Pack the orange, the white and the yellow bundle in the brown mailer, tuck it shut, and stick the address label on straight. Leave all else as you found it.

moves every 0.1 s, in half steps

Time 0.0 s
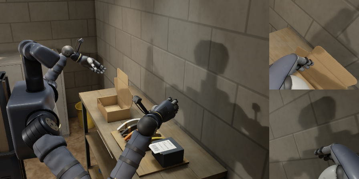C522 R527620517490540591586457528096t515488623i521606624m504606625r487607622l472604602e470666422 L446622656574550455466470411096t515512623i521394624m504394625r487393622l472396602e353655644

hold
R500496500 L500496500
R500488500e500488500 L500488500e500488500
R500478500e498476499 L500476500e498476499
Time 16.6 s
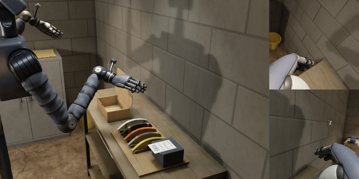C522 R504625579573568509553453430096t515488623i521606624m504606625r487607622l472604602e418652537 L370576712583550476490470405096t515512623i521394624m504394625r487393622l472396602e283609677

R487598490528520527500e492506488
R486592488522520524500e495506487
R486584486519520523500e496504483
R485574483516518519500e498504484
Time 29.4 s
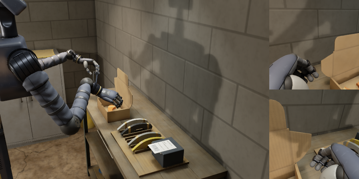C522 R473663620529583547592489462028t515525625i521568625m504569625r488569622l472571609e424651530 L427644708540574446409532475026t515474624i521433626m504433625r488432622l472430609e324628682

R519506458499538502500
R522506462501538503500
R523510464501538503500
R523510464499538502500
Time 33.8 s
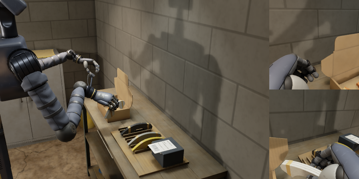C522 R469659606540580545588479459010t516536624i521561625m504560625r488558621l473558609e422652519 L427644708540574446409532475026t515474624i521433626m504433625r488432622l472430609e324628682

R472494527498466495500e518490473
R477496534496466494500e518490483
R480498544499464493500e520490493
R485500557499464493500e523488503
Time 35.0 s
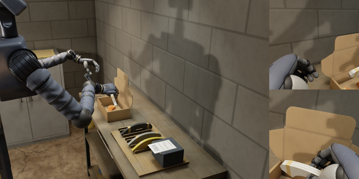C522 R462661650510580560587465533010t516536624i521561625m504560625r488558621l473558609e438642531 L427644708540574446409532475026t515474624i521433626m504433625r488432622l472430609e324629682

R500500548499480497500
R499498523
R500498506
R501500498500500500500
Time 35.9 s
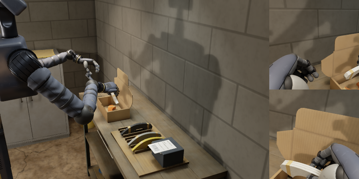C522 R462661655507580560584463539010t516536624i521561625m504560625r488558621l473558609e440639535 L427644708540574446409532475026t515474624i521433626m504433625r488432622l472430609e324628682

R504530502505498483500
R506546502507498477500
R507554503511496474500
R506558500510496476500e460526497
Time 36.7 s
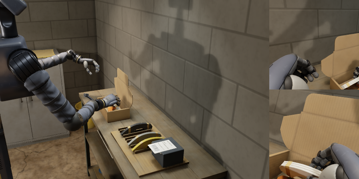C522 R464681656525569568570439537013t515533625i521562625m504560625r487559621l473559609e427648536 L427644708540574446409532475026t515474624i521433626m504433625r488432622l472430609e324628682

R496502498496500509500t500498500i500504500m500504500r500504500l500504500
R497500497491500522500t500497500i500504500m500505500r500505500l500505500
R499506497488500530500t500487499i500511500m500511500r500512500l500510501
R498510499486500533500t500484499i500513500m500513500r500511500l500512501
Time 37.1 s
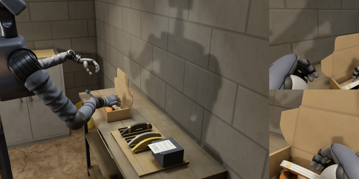C522 R464682656512576563579454540030t515525625i521571625m504569625r487568622l473567609e430647535 L427644708540574446409532475026t515474624i521433626m504433625r488432622l472430609e324628682

R498514499484500534500t500485499i500508500r500511500l500512500
R500516500484500534500l500509500
R502518501486500533500t500499500m500501500
R502516501489500528500t500502500e533472514
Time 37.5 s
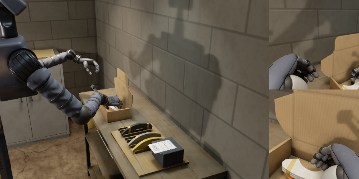C522 R463685656492583555588479544047t515515624i521576625m504576625r487579622l473578609e437641538 L427644708540574446409532475026t515474624i521433626m504433625r488432622l472430609e324628682

R500514500491498522500e526476511
R489508495495500513500t500502500e511490500
R478506491r500495500e497504492
R481506494498500504500
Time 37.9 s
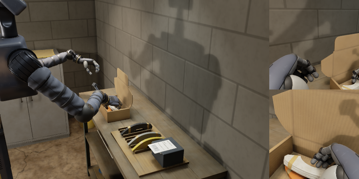C522 R461685655487584552588486545044t515517624i521576625m504576625r488582622l473579610e440638538 L427644708540574446409532475026t515474624i521433626m504433625r488432622l472430609e324628682

Rr499491500
Rr499491500
Rr499490500
R494504498t500502500i500498500m500498500r500493500l500498500
R495482496t500504500m500499500
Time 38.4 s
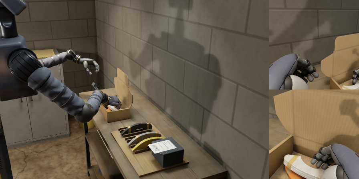C522 R461685654486584552588486545043t515518624i521576625m504576625r488579622l473578610e440638538 L427644708540574446409532475026t515474624i521433626m504433625r488432622l472430609e324628682

R499454493t501510499i500495499m500497499r500492499l499494500
R508424481502506501500t501516497i500492499m500496499r500494500
R511414468500514500500t501519496i499490499m500494499r500495500l500495500e524486473
R513436453500524500500t499498502i500498501m500496501e510496470
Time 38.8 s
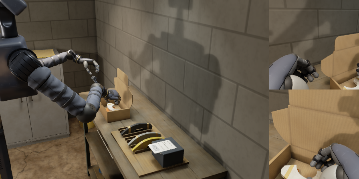C522 R461674652487584553590487542025t516530622i521569624m504572624r488571622l472573610e444636534 L427644708540574446409532475026t515474624i521433626m504433625r488432622l472430609e324628682

R517468442499534497500t499491503i500503501m500500501e494512467
R518486436499538497500t500499501i500499500m500499500
R519488437499538497500t500497500i500501500m500499500
R519490437499538497500m500498500
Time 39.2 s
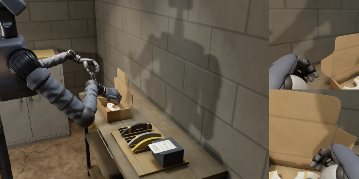C522 R466666637504585553598486516024t515530624i521567625m504569625r488569622l473571610e442639527 L427644708540574446409532475026t515474624i521433626m504433625r488432622l472430609e324628682

R519490437499540497500i500501501
R520490435499540497500e487510484
R520490435499538497500e492508484
R524492432499538497500e490508483
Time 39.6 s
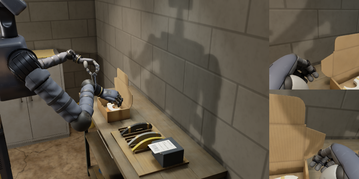C522 R471663623520585549598484487027t515526624i521568626m504568625r488569622l473571610e439642523 L427644708540574446409532475026t515474624i521433626m504433625r488432622l472430609e324628682

R527494429499540497500e488508482
R532498422499540497500e490506477
R538502418499538497500e492506471
R543506412499538497500e494504467
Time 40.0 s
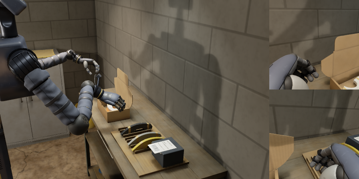C522 R478663606534585541590483460027t515526624i521568626m504568625r488569622l473571610e437643517 L427644708540574446409532475026t515474624i521433626m504433625r488432622l472430609e324628682

R546506409499538497500e495500464
R548510405497536497500e496498462
R549510406497536497500e498496462
R549512406499536497500e499496465
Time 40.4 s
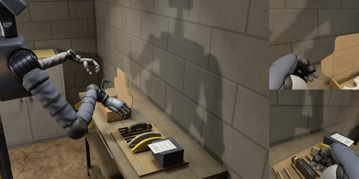C522 R487664588545584530577481440027t515526624i521568626m504568625r488569622l473571610e436643509 L427644708540574446409532475026t515474624i521433626m504433625r488432622l472430609e324628682

R551510406499536497500e498494467
R549512406498536499500e500492470
R551512408499536497500e501492472
R551512408499534497500e502492475
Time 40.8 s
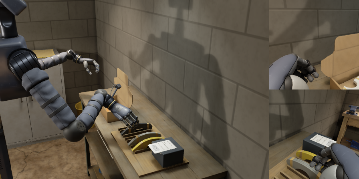C522 R500667564553583515555479419027t515526624i521568626m504568625r488569622l473571610e436642502 L427644708540574446409532475026t515474624i521433626m504433625r488432622l472430609e324628682

R547510411499532497500e502492479
R538506429498528499500
R528504449498520499500
R515502474498510499500
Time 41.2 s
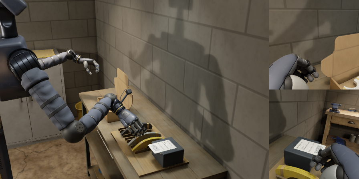C522 R508669549556583504539478411027t515526624i521568626m504568625r488569622l473571610e436640498 L427644708540574446409532475026t515474624i521433626m504433625r488432622l472430609e324628682

hold
hold
hold
hold
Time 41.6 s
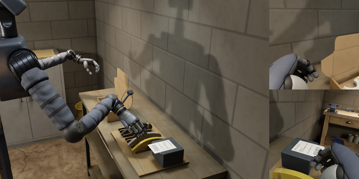C522 R509669547556583502537477410027t515526624i521568626m504568625r488569622l473571610e436640498 L427644708540574446409532475026t515474624i521433626m504433625r488432622l472430609e324628682

hold
hold
R499500502
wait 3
R513518499
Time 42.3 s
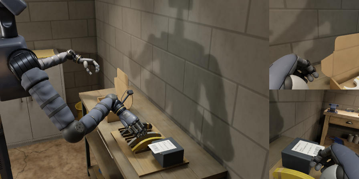C522 R509669547556583502537477410027t515526624i521568626m504568625r488569622l473571610e436640498 L427644708540574446409532475026t515474624i521433626m504433625r488432622l472430609e324628682

R526534500
R530542500
R530542500t500503500i500494499m500496500r500496500l500496500 L500500500
R528538501i500493499m500495500r500495500l500495500
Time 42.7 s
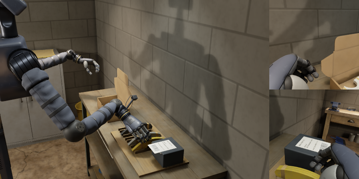C522 R516677547556583502537477410026t515526624i521567626m504567625r488568622l473570610e436641502 L427644708540574446409532475026t515474624i521433626m504433625r488432622l472430609e324628682

R522532500t500503500m500495500r500495500l500495500e506498511
R513520501t500503500i500501500m500495500r500495500l500495500
Ri500502500m500495500r500495500l500494500
Rt500503500m500495500r500495500l500494500
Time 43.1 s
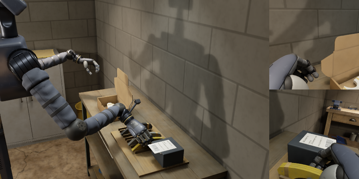C522 R519682548556583502537477410017t515530624i521564625m504560625r488561622l473563610e437641504 L427644708540574446409532475026t515474624i521433626m504433625r488432622l472430609e324628682

Rt500503500m500495500r500495500
R498500499500498500500t500503500i500501500m500499500
Ri500499500m500499499l500499500
Rt501510497i500495499m500497498r500498499
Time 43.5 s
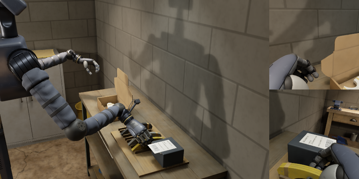C522 R519682548556583503538477410015t515532624i521564625m504559626r488557622l473559610e437641503 L426644708540574446409532475026t515474624i521433626m504433625r488432622l472430609e324628682

R500496500t502517494i500491497m500494497r500497499
R500476500t502519493i500491497m500493497r500496498
R498454499501498498500i500492498m500492497l500499500
R493436501501490498500t501518494
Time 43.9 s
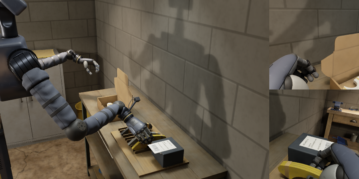C522 R519677548556583503538477410010t516534623i521561624m504558625r487557622l473558610e438640502 L427644708540574446409532475026t515474624i521433626m504433625r488432622l472430609e324628682

R484430502499482497500
R472434515498472495500r500499500e504478454
R461446532498466495500i499491497m501493497e502480458
R452466554498466495500e498494480
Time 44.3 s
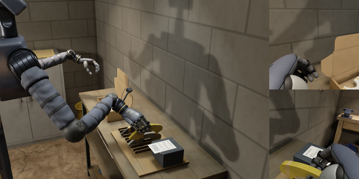C522 R513663551557581513554475420010t516535624i521561625m503558625r487556621l473558610e438636493 L427644708540574446409532475026t515474624i521433626m504433625r488432622l472430609e324628682

R446482573496466494500e496506500
R444492585496466494500e495510513
R443494587498466495500t499518493r501498499e494512519
R441496586498468495500e495514524
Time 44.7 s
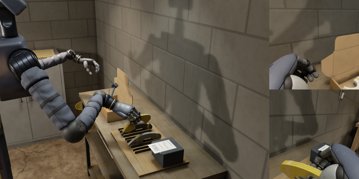C522 R502661567556580524569471434010t516535624i520561625m504558625r487556621l473558610e437638495 L427644708540574446409532475026t515474624i521433626m504433625r488432622l472430609e324628682

R441496586499468493500e498512527
R444496585499466493500e499512528
R444496585498466495500e499512530
R443498587497468497500e499510534
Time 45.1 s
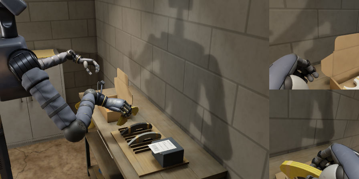C522 R488660588551577537583466456010t516535624i520561625m504558625r488555621l473558610e437641501 L427644708540574446409532475026t515474624i521433626m504433625r488432622l472430609e324629682

R447496588498466495500e502508538
R450498590498464495500e504506538
R455500590498464495500t498517494r500499500e506504539
R461500590498464495500e509498541
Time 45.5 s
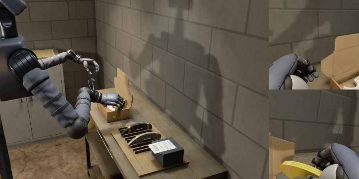C522 R477660609543576548590462480010t516535624i520561625m504558625r488555621l473558610e437642510 L427644708540574446409532475026t515474624i521433626m504433625r488432622l472430609e324628682

R465500590498464495500e511496541
R470500589498464495500e513492542
R472502590498464495500e515490543
R474502589498464495500e517488544
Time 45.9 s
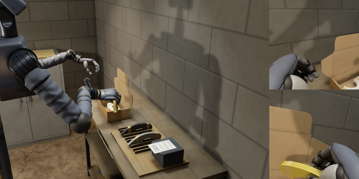C522 R470660626534576555591458502010t515534624i520561625m504558625r488556622l473558610e440641520 L427644708540574446409532475026t515474624i521433626m504433625r488432622l472430609e324628682

R477504588498464495500e516486545
R477502588498464495500e515484547
R477502583498466495500e514482549
R481500568500472496500e511482541
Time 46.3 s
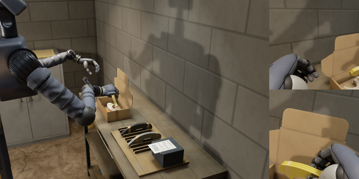C522 R464661648520576562584454529010t515534624i520560625m504558625r488556622l473558610e443638531 L427644708540574446409532475026t515474624i521433626m504433625r488432622l472430609e324628682

R487500549499480497500
R495498524
R498498504500496500500
hold
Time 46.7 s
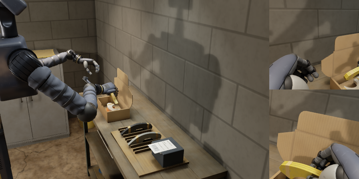C522 R461662655515576563580453538010t515534624i520560625m504558625r488556622l473558610e444636535 L427644708540574446409532475026t515474624i521433626m504433625r488432622l472430609e324628682

R501498498
R500500500501500498500
R502508501503500493500t498518493r500498499
R504518502505498487500
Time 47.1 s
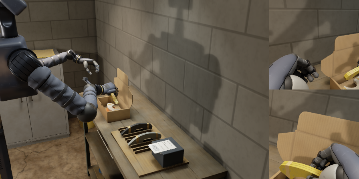C522 R462662655517575564579451537010t515534624i520560625m504558625r488556622l473558610e444636534 L427644708540574446409532475026t515474624i521433626m504433625r488432622l472430609e324628682

R506530500508496480500
R506540500511496474500
R504544500510496476500e472524499
R504546500508496480500t498514495i500494498m501495498r500499500e477518504
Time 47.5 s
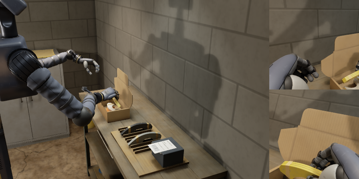C522 R464670655526567569568436536010t515534624i520561625m504558625r488556621l473558610e438641534 L427644708540574446409532475026t515474624i521433626m504433625r488432622l472430609e324628682

R502542501506498485500t499505498i500498499m500498499e479514509
R498536499504500491500t500499500i500501500m500501500r500501500l500501500
R496516498500500500500t500498500i500502500m500502500r500502500l500503500
R493502497495500511500t500498500i500504500m500504500r500504500l500504500
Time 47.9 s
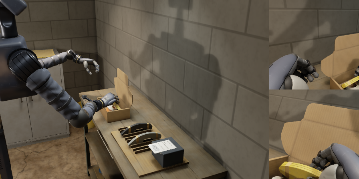C522 R464677656530564571564431535014t515531624i520562625m504559625r487557622l473559610e435644535 L427644708540574446409532475026t515474624i521433626m504433625r488432622l472430609e324628682

R494498498493500517500t500497500i500505500m500504500r500505500l500505500
R499502497492500519500t500488500i500512501m500513500r500514500l501511500
R501502498492500520500t500484500i500512501m500513500l499516500
R500504500492500520500t500489500i500508500m500512500r500510500l500513500
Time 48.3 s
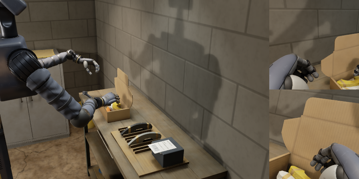C522 R463678655520571567572443538036t515521624i520573625m504571625r487569622l473571610e436643534 L427644708540574446409532475026t515474624i521433626m504433625r488432622l472430609e324628682

R500504500492500520500t500496500r500507500l499508499
R500506500491500522500m500502500r500505500
R500508500491500522500t500501500i501500500
R500506500491500522500
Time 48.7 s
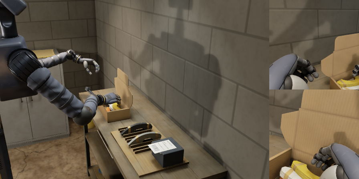C522 R462679655509577563581458541045t515517624i521576625m504576626r487576622l472579609e440640535 L426644708540574446409532475026t515474624i521433626m504433625r488432622l472430609e324628682

R500508500492500520500
R502508501492500520500e522478509
R502510501492500520500e524476510
R504508500492500519500
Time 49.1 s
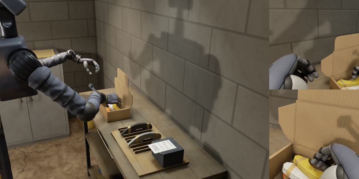C522 R462681655496581558586473543044t515517624i521576625m504576626r487577622l472579609e444636537 L426644708540574446409532475026t515474624i521433626m504433625r488432622l472430609e324628682

R502512501490500520500
R502510501492500520500
R491506496494498515500
R480502492
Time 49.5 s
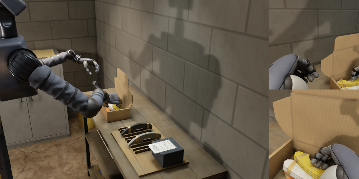C522 R461682655485583554588487545045t515517624i521576625m504578625r488579622l472579609e447632538 L426644708540574446409532475026t515474624i521433626m504433625r488432622l472430609e324628682

R481504494
R489506495r500495499
hold
Rr499493499
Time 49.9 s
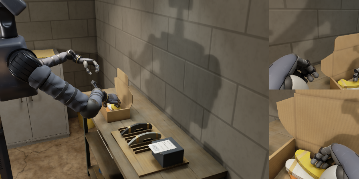C522 R459681654485583553588487545044t515517624i521576625m504576625r488580621l472579609e447632538 L426644708540574446409532475026t515474624i521433626m504433625r488432622l472430609e324628682

hold
R499504497m500499500r499498500l500498500
R502484496t501505500i500498500m500498500r499499500
R506460492t501510499i499495500m500497499l500494500
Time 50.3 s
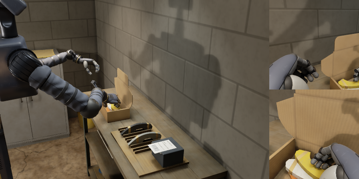C522 R459680654485584553588488545042t515518624i521575625m504575625r487579621l472578609e448632537 L426644708540574446409532475026t515474624i521433626m504433625r488432622l472430609e324628682

R516432476t501517497i499492499m500496499r500498500e533470472
R524424458501502503500t501520495i500489498m500494498r500498500l500495500e540462456
R533434436502504505500t499498501i500497500m500496500r500495500e537464435
R539450421502502505500t499492502i500503501m500502501r500493500e529468419 L503500499499500502500
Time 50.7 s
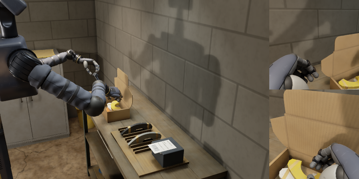C522 R464666645484583554589489544017t516535621i521565624m504569624r487576621l472572609e455625528 L426644708540574446409532475026t515474624i521433626m504433625r488432622l472430609e324628682

R542458413503502508500t500499501i500500501m500500501r500493500e523468412 L520500498501496507500
R544458414503502508500t500497501i500500501m500498501r500498500l500499500e520462413 L541500495503494514500
R549460416501504507500t500500501m500499500r500497500e517456416 L563500493502492520500
R556460421503504508500t500506499i500496499m500497499e512452423 L580500494503488525500
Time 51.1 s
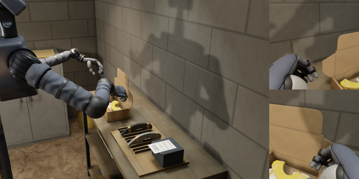C522 R474657627481581556591492541025t515528624i521567626m504569625r487570621l472571609e459617509 L434644708535578448407523472026t515474624i521433626m504433625r488432622l472430609e330626684

R563462431503502508500t500498501i501500500m500498500l500499500e510450433 L589502493504486528500
R574462442503502508500i500501500e510450448 L590502491506486528500
R581466460503504508500e513454473 L588504486505488524500
R581474481501504507500 L580506479504492517500
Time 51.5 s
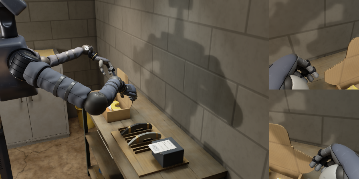C522 R489649614478578558592497539025t515527625i521567625m504567625r487568621l473570609e462607497 L453645706523585453407505463026t515474624i521433625m504433625r488432622l472430609e349620686

R556488512t500499500 L561510477503496510500
R528502533 L540508482
R506506526500500500500 L517506490
R500500511
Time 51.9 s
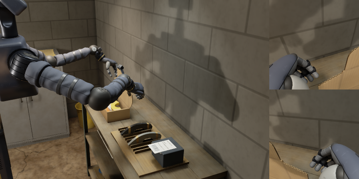C522 R497648618477578558592499539026t515526625i521567625m504567625r487568621l473570609e464605503 L463647702520587454408501462026t515474624i521433625m504433625r488432622l472430609e359619684

hold
hold
hold
hold
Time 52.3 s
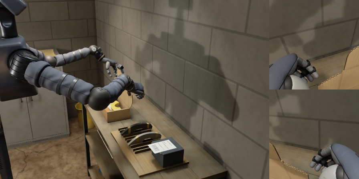C522 R497648618477578559592498538026t515526625i521567625m504567625r487568621l473570609e464605503 L463647702520587455408502462026t515474624i521433626m504433625r488432622l472430609e358619684

L499500502
hold
hold
L500500500
hold
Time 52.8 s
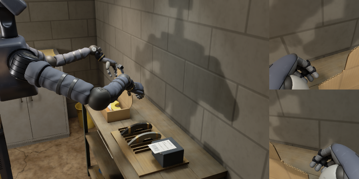C522 R497648618477578559592498538026t515526625i521567625m504567625r487568621l473570609e464605503 L463647702520587455408502462026t515474624i521433626m504433625r488432622l472430609e358619684

hold
R499510508499500502500 L506508496499504502500
R495522517498498504500 L512520492498508504500
R493530523498498504500 L512530487
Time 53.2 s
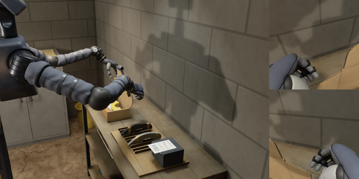C522 R496651621475578558592500539026t515526625i521567625m504567625r487568621l473570609e464606505 L464650701517587453406500465026t515474624i521433625m504433625r488432622l472430609e361619683

R493530523t500505500i500496500m500496500r500497500l500496500 L509534482499502502500t500495500i500505500m500504500r500504500l500504500
R490528520t500506500m500495500r500496500l500495500 L505534483m500505500r500505500l500505500
R491522516t500506500i500495500m500495500r500496500l500495500 L504526484t500495500i500506500m500505500r500505500l500506500
R494512508t500506500i500495500m500495500r500496500l500495500 L504514491t500495500i500506500m500505500r500505500l500506500
